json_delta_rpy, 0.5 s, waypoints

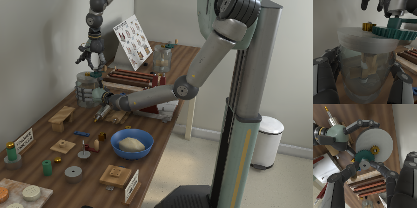R 592 -177 196, 0 -1 -100, 79 -61 1, 23, tips 0 -22 145, 23 100 132, 0 19 147, -23 102 129. L 627 -166 86, 61 -79 -9, -79 -61 1, 114, tips 0 67 146, 23 -64 147, 0 -64 147, -23 -64 147. Base. Camera 475 1311 792, -11 -88 -47, -99 10 6

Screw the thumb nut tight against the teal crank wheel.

{"right": {"position": {"x": -0.1, "y": 0.1, "z": 0.0}, "grip": 0.03, "thumb": {"thumb_x": 0.0, "thumb_y": 20.4, "thumb_z": -8.8}, "index": {"index_x": 0.0, "index_y": -9.7, "index_z": 7.3}, "middle": {"middle_x": 0.0, "middle_y": -30.2, "middle_z": -14.9}, "ring": {"ring_x": 0.0, "ring_y": -10.1, "ring_z": 8.5}}, "left": {"position": {"x": -0.3, "y": 0.1, "z": 0.1}, "rotation": {"roll": -0.1, "pitch": -0.1, "yaw": 0.0}, "grip": 0.79, "thumb": {"thumb_x": 0.0, "thumb_y": -24.0, "thumb_z": 3.1}, "index": {"index_x": 0.0, "index_y": 12.6, "index_z": 2.9}, "middle": {"middle_x": 0.0, "middle_y": 12.6, "middle_z": 2.8}, "ring": {"ring_x": 0.0, "ring_y": 14.0, "ring_z": 2.7}}, "base": {"forward": -0.1, "left": 0.1, "turn_left": 0.0}}
